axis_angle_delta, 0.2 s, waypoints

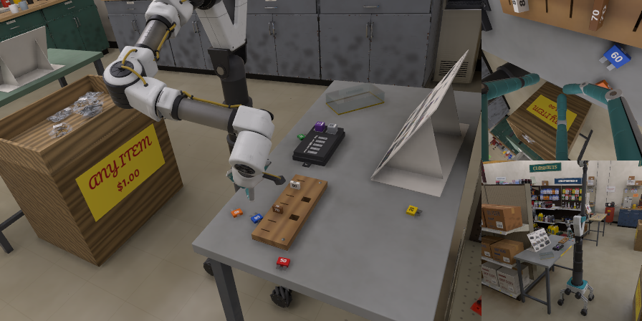R 327 -446 947, -44 45 -78, -39 -88 -29, 29, tips 0 -45 199, 8 4 199, -7 5 199. Base. Camera 883 -1143 1636, -52 65 -55, 83 54 -15

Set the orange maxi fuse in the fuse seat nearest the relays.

position: -1.3 -5.9 -1.7; rotation: -0.52 0.64 -0.56 19.1; gripper: 2.9; thumb: 0.0 0.0 0.0; index: 0.0 0.0 0.0; middle: 0.0 0.0 0.0
base: 0.0 0.0 0.0
